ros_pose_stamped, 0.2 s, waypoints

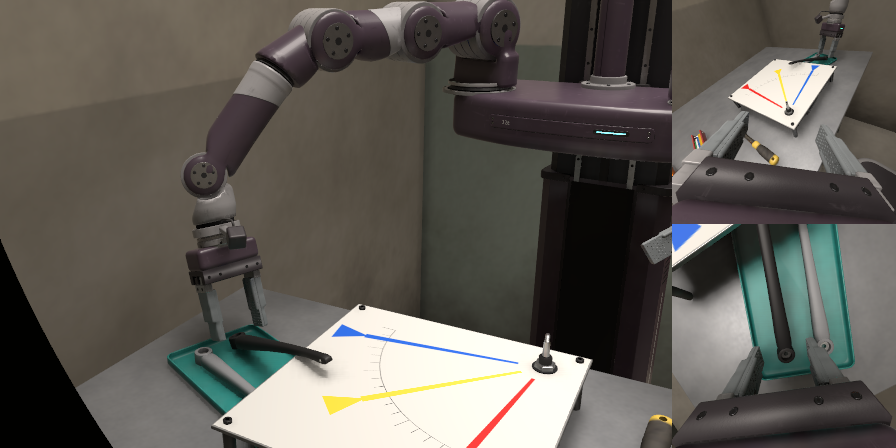R 573 -309 44, 9 31 -95, 97 -23 1, 60. L 350 211 206, 67 -60 -44, -74 -56 -37, 94. Camera 1152 334 497, -74 -58 -33, -61 79 -2
right_pose: {position: {x: 0.5726, y: -0.3085, z: 0.0440}, orientation: {x: -0.774, y: -0.611, z: -0.132, w: 0.095}}
right_gripper: {position: 0.0601}
left_pose: {position: {x: 0.3498, y: 0.2114, z: 0.2057}, orientation: {x: 0.713, y: -0.461, z: 0.523, w: 0.081}}
left_gripper: {position: 0.0940}

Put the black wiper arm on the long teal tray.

right_pose: {position: {x: 0.5705, y: -0.3262, z: 0.1143}, orientation: {x: -0.776, y: -0.618, z: -0.124, w: 0.033}}
right_gripper: {position: 0.0802}
left_pose: {position: {x: 0.3495, y: 0.2113, z: 0.2058}, orientation: {x: 0.712, y: -0.461, z: 0.523, w: 0.081}}
